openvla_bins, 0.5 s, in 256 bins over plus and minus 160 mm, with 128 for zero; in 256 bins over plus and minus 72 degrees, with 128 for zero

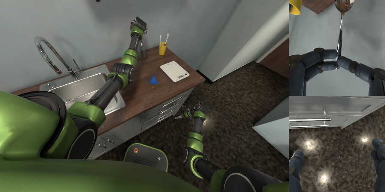R 363 172 919, 5 17 98, 85 -53 5, 126, tips 0 -75 146, 12 74 147, -12 74 147. L -17 -555 817, 37 -42 83, -93 -24 29, 0, tips 0 9 129, 12 -7 131, -12 -7 131. Camera 1509, 0 -55 -84

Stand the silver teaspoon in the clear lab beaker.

128 128 128 128 128 128 255 128 128 128 128 128 128 128 128 128 126 164 174 128 128 128 0 128 128 128 128 128 128 128 128 128
